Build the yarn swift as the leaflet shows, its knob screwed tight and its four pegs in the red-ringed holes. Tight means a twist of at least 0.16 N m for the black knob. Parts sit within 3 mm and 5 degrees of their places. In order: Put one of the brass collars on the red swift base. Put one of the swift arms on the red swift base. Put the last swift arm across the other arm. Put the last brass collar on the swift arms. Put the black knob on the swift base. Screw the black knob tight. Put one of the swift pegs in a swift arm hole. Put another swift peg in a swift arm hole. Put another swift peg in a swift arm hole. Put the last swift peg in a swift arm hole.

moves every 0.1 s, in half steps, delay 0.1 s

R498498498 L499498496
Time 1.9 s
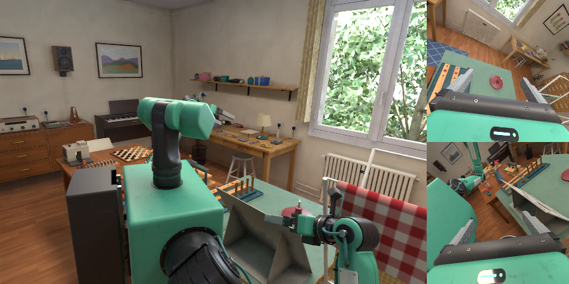C517 R552609411450537578585537537110e568667321 L520572576585544531549458424110e430629555

R498496498 L498494498
R499486496e500488500 L498484498e500486500
R499474496e498476500 L499472496e500474500
R499464496e498464500 L497460495e500464500
R498454498e504458503 L497452495e498456502
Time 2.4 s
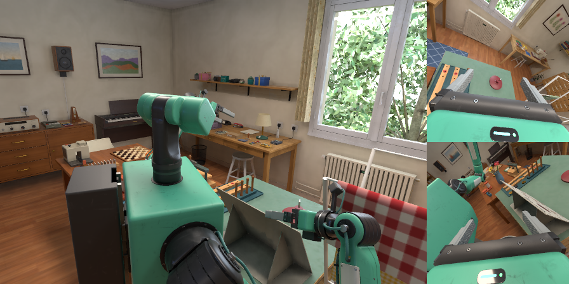C517 R552604411450537578585537537110e568662321 L520566576585544531549458424110e430623555

R498448498e508452503 L498446498e498448502
R498450498e506454503 L498450498e498450502
R498456498e502458500 L499456496e498456500
R499460496e500462500 L499458496e500460500
R499462496e498464500 L499460496e500462500
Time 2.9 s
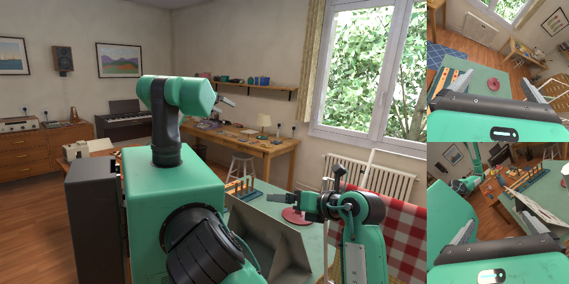C517 R552591411450537578585537537110e569650322 L520553577585544531549458424110e429610555

R498460498e498462502 L499460496e500462500
R498458498e498460502 L498458498e500460500
R498456498e500458500 L496454497e500456500
R499458496e500458500 L497454495e500458500
R499458496e500460500 L499454496e500458500
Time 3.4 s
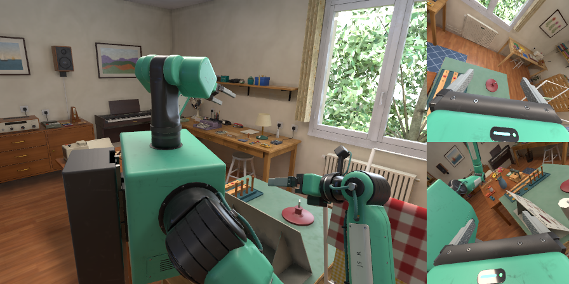C517 R552580412450537578585537537110e569638322 L520542577585544531549458424110e430599555

R499458496e500460500 L499458496e500458500
R498458498e500460502 L499458496e498460500
R498458498e500460502 L499458496e500460500
R498462498e496464499 L498460498e500464498
R499472496e491470496 L498470498e503474496
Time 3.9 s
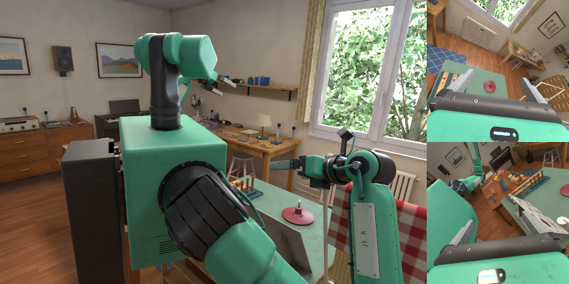C517 R552568412450537578585537537110e569627322 L520531577585544531549458424110e430588555

R499486496e492484497 L497484495
hold
hold
R498496498
hold
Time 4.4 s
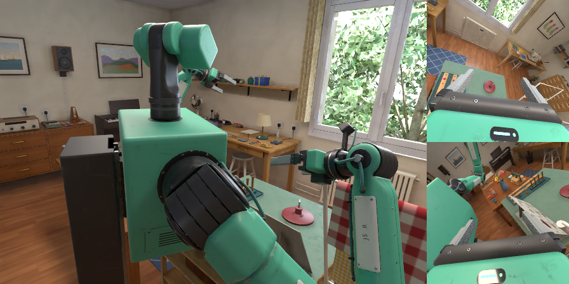C517 R552567412450537578585537537110e568625321 L520529577585544531549458424110e430587555

hold
L504480478
L511462459
L519446440
L523438431
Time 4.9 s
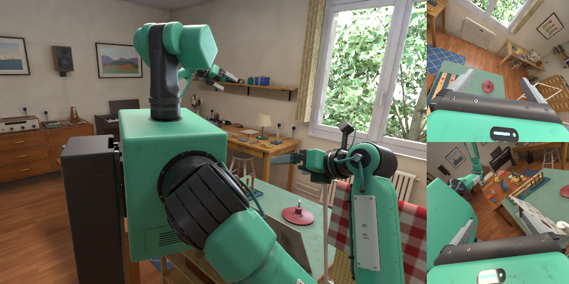C517 R552567412450537578585537537110e568625321 L523522569584544531549458424110e428577556

L517446440
L512462455
L506480477
hold
L498496498
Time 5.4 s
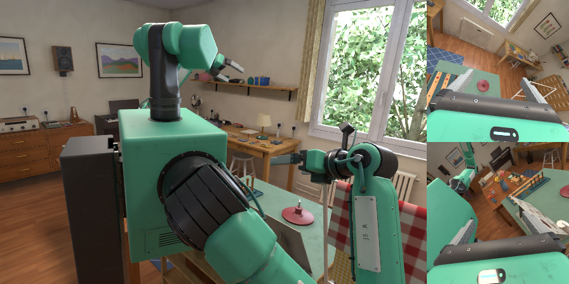C517 R552567411450537578585537537110e568625321 L526514560584544531550459424110e424562557

hold
hold
hold
R497498493 L497496493
R497498493 L495494493
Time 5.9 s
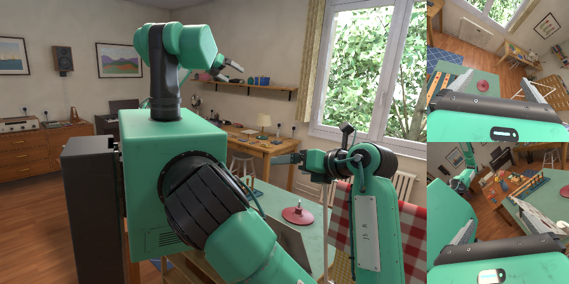C517 R552567411450537578585537537110e568625321 L526514560585544531549458424110e423562557

R497498493 L495494493
hold
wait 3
R496498497
R494498499495500503500
R490498500491500506500
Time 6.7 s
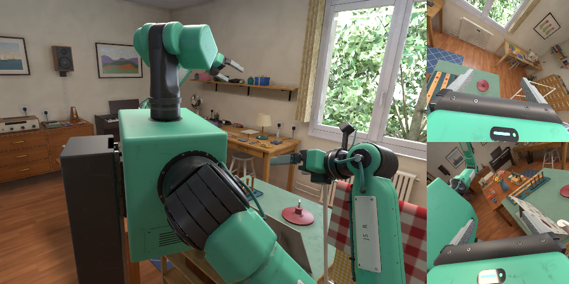C517 R552567411450537578585537537110e568624321 L526513559585544531549458424110e423562557

R486498499488498508500
R482498501486498510500e516488515
R479500502480500511500e519484520
R475500502476500512500e523478518
R473500501471500515500e525472517
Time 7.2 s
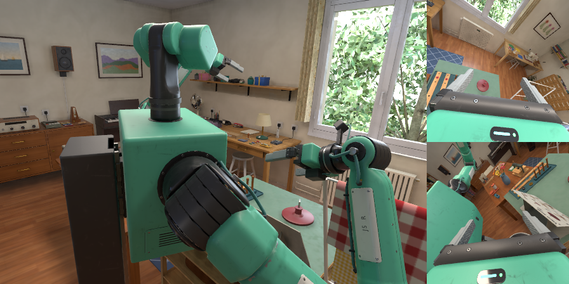C517 R547567412446544571581550531110e573620324 L526513560585544531549458424110e423562557

R471500501467502516500e529468519
R469502501463504514500e533462522
R468504498459506513500e534458524
R468504496455510512500e534454524
R470506495451514511500e534448524
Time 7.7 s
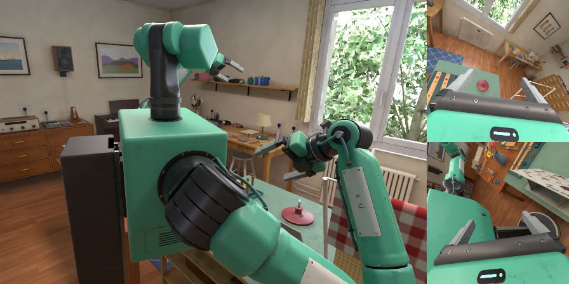C517 R539568413441559555573568506110e582609330 L526513559585544531549458424110e423562557

R471508491448516509500e534444526
R474510487444520504500e534440526
R476510486441526501500e532434526
R479512484440530497500e530430526
R485512481441534491500e528424525
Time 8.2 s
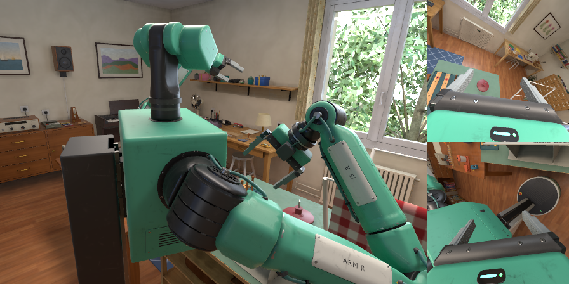C517 R532570411445578530565562455110e591591338 L526513560585544531549458424110e423562557

R492512478442540485500e524416523
R498510477443546478500
R504508478450546471500
R513504484462544465500e512394512
R522502492475538461500e506388503
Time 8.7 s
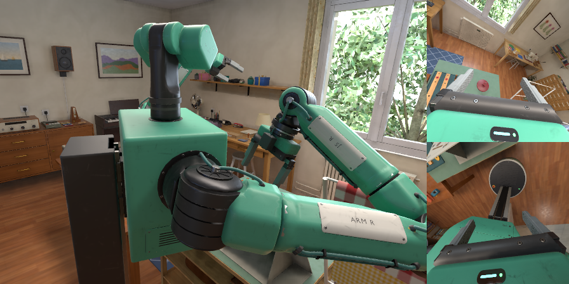C517 R532574407469595501543515411110e596564343 L526513559585544531549458424110e423562557

R529498497487530461500e499392492
R535492500497522461500e492396486
R540488501503516460500e487402481
R542484504507512461500e482404476
R544480504509508463500e476408473
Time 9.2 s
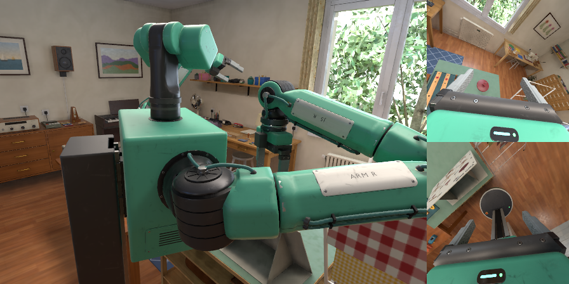C517 R541572407506600497522496402110e594535339 L526513559585544531549458424110e423561557

R544476502508506465500e472414473
R543474500506504465500e470418472 L499498496
R541472497506504467500e466424474
R540470495508504469500e466436474
R536468494507504473500e466442474
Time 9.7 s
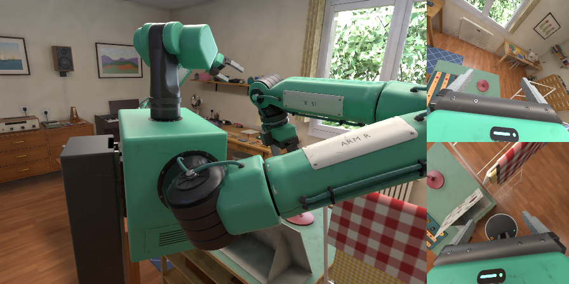C517 R554566408538592502515496401110e585514331 L526514559585544531549458424110e423561557

R532468492507504475500e466448476
R530468491506504477500e467454478
R526470492506502479500e471460481
R522472492504502480500e473466483
R518476491503502484500e476472486
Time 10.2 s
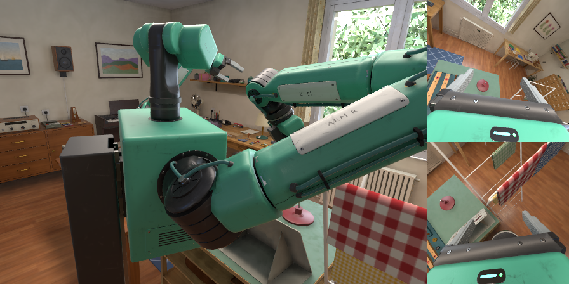C517 R562558407558581505511499401110e576501325 L526513559585544531549458424110e423561557

R514478492502502486500e481478491
R512482492504502489500e484482489
R507488493e487488492
R503492494501500496500
R501496496
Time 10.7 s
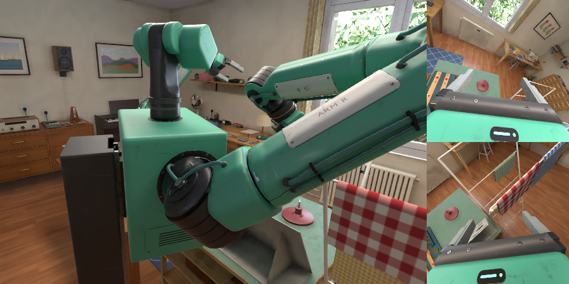C517 R566553406566575506509500400110e572496322 L526513559585544531549458424110e423561557

hold
hold
hold
B500500501
B500502506
B501504513
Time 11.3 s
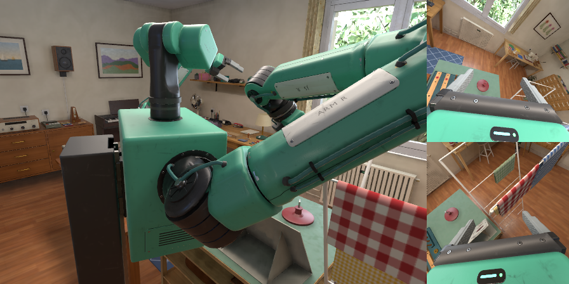C517 R566553407566574507510500401110e573496323 L525513560584544531550459424110e422561557

B502506522
B502509530
B502512538
B502514545
B502515552
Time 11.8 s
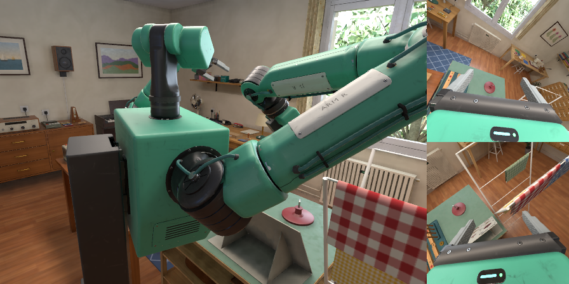C517 R563553426565574515523500403110e580496344 L503513573580544542559458431110e401562556

B503517559
B503519565
B503521569
B503522573
B504523576
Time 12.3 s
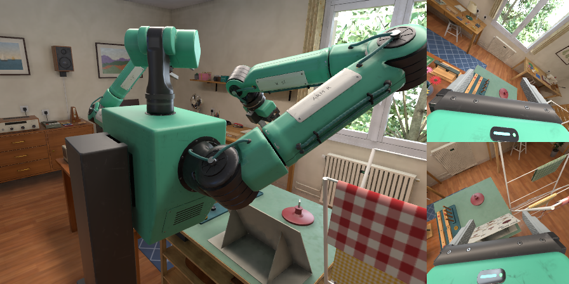C517 R549553462559574531546500411110e586496387 L454514589567544561575458448110e360562547

B504523579
B503524580
B503524580
B504524580
B504523579
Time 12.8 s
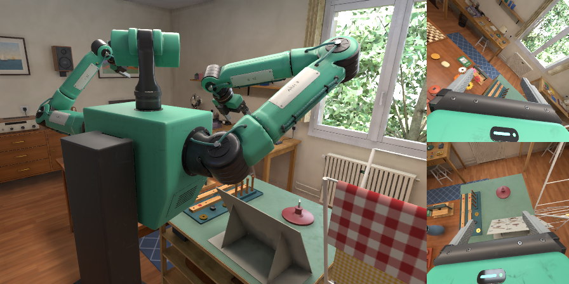C517 R521553499547574547571500430110e580496439 L392513591545544578587458473110e315562523

B503523577
B503522573
B503521569
B503519565
B503518560
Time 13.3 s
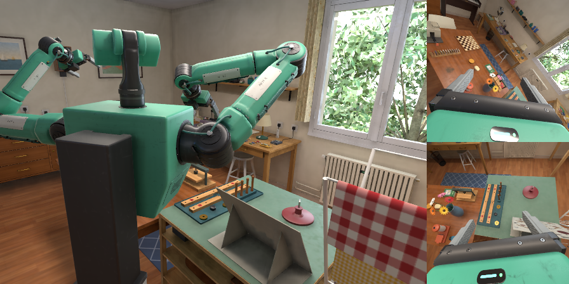C517 R487553524532574558588500452110e560496482 L337514577522544587591458498110e282562490

B503516553
B502513546
B502511539
B502509531
B501507523
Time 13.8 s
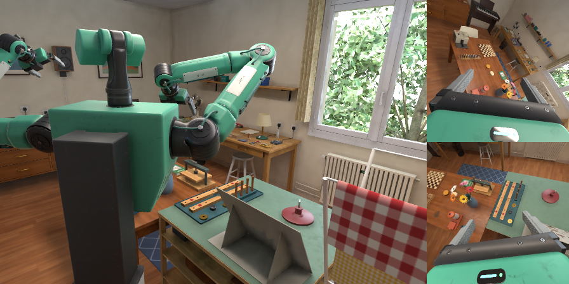C517 R464553534522574563595500467110e543497505 L307513561507544590590458513110e268561466

B501504514
B501502506
hold
hold
hold
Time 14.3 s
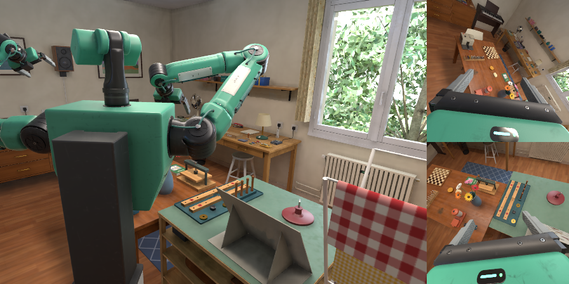C517 R460553535520574564595500470110e540497508 L303513558504544590590459516110e266561462

hold
hold
hold
hold
hold
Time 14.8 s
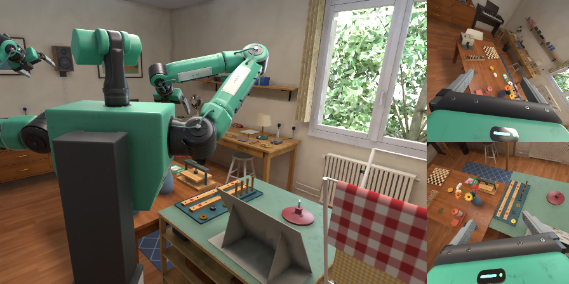C517 R460553535520574564595500470110e540496508 L303514558505544590590458516110e266561463

R505520507498492500460
R509546518498482502460
R515570529496474501460
R516586535494468501478e554578518
R518594536494464501500e559586509
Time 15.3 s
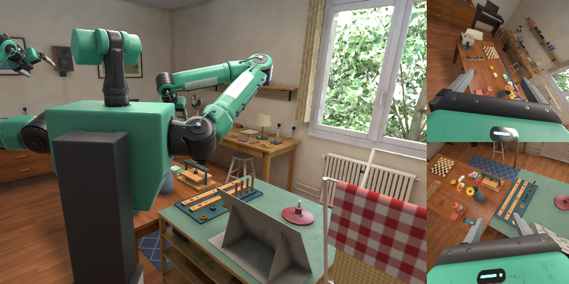C517 R462568542508577564599499488051e549510512 L303514558505544590590458516110e266561462

R518596534494464501500e565588500
R519596530494464501500e561590491
R520594526494462501500e558586480
R522594524494462501500e556580472
R524596523494464499500e548574472
